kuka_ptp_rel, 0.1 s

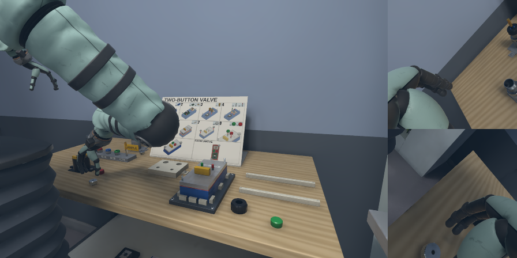R joints 34 32 -62 104 78 -66 -10, 313 -3 51, 0 0 -100, -1 100 0, 46, tips 13 10 104, 20 69 105, 6 69 105. L joints 30 92 -22 121 93 -77 66, 429 362 328, 0 0 -100, -100 0 0, 81, tips 13 10 103, 18 -89 104, 3 -90 105. Torso joints 400. Base. Camera -129 -592 321, 89 41 -21, 41 -91 -3

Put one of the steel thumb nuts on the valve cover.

R: PTP_REL {A1 -0.18, A2 -0.35, A3 -0.11, A4 -0.76, A5 -0.19, A6 0.40, A7 -0.64}
R: GRIP(41.2)
R: SET_thumb({thumb_x 0.0, thumb_y 3.0, thumb_z 0.0})
R: SET_index({index_x 0.0, index_y -1.0, index_z 0.0})
R: SET_middle({middle_x 0.0, middle_y -1.4, middle_z 0.5})
